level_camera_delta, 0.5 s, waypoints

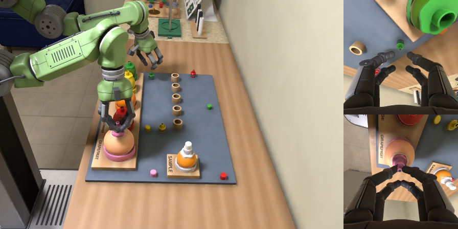R -117 588 625, 6 98 -19, 96 -1 28, 8, tips 18 -13 147, 18 11 146, -18 6 146, -18 -6 145. L -44 652 1088, 24 94 25, -72 0 69, 25, tips 18 20 146, 18 -20 146, -18 -19 147, -18 20 147. Base. Camera 1604, 4 65 76, 100 -6 0

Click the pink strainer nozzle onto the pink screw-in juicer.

R500502499499500500492t500502499i500499499m500502499r500498499 L504515502500500500501t500501500i500500500m500500500r500500500 B500500500
